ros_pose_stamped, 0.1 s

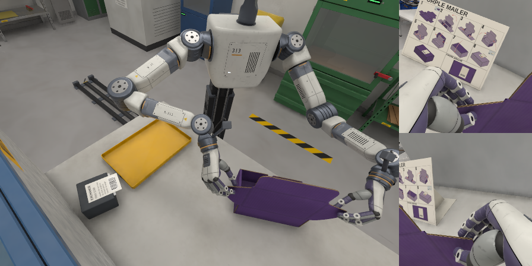R 617 -146 1078, 44 65 -61, 83 -55 1, 16, tips 15 29 124, 21 60 126, 4 60 125, -12 59 122, -28 63 109. L 730 175 1077, -6 -79 -61, -100 8 -1, 9, tips 15 -34 125, 21 -58 126, 4 -58 126, -13 -58 122, -28 -64 110. Base. Camera 889 -336 1663, -65 15 -74, 14 99 8
right_pose: {position: {x: 0.6168, y: -0.1463, z: 1.0779}, orientation: {x: -0.790, y: -0.427, z: -0.391, w: 0.203}}
right_gripper: {position: 0.0158}
right_thumb: {thumb_x: 0.0152, thumb_y: 0.0292, thumb_z: 0.1242}
right_index: {index_x: 0.0208, index_y: 0.0605, index_z: 0.1256}
right_middle: {middle_x: 0.0040, middle_y: 0.0597, middle_z: 0.1253}
right_ring: {ring_x: -0.0125, ring_y: 0.0587, ring_z: 0.1220}
right_little: {little_x: -0.0280, little_y: 0.0629, little_z: 0.1094}
left_pose: {position: {x: 0.7304, y: 0.1751, z: 1.0769}, orientation: {x: 0.605, y: -0.663, z: 0.303, w: 0.321}}
left_gripper: {position: 0.0089}
left_thumb: {thumb_x: 0.0155, thumb_y: -0.0337, thumb_z: 0.1247}
left_index: {index_x: 0.0209, index_y: -0.0575, index_z: 0.1259}
left_middle: {middle_x: 0.0042, middle_y: -0.0576, middle_z: 0.1260}
left_ring: {ring_x: -0.0127, ring_y: -0.0585, ring_z: 0.1218}
left_little: {little_x: -0.0277, little_y: -0.0635, little_z: 0.1095}
base: {forward: 0.0000, left: 0.0000, turn_left: 0.000}

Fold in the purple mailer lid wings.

right_pose: {position: {x: 0.6196, y: -0.1416, z: 1.0729}, orientation: {x: -0.789, y: -0.427, z: -0.392, w: 0.203}}
right_gripper: {position: 0.0076}
right_thumb: {thumb_x: 0.0152, thumb_y: 0.0333, thumb_z: 0.1242}
right_index: {index_x: 0.0207, index_y: 0.0545, index_z: 0.1256}
right_middle: {middle_x: 0.0040, middle_y: 0.0547, middle_z: 0.1253}
right_ring: {ring_x: -0.0125, ring_y: 0.0587, ring_z: 0.1210}
right_little: {little_x: -0.0280, little_y: 0.0569, little_z: 0.1094}
left_pose: {position: {x: 0.7295, y: 0.1692, z: 1.0718}, orientation: {x: 0.605, y: -0.664, z: 0.304, w: 0.318}}
left_gripper: {position: 0.0000}
left_thumb: {thumb_x: 0.0155, thumb_y: -0.0387, thumb_z: 0.1237}
left_index: {index_x: 0.0209, index_y: -0.0505, index_z: 0.1249}
left_middle: {middle_x: 0.0042, middle_y: -0.0516, middle_z: 0.1250}
left_ring: {ring_x: -0.0127, ring_y: -0.0525, ring_z: 0.1218}
left_little: {little_x: -0.0277, little_y: -0.0575, little_z: 0.1095}
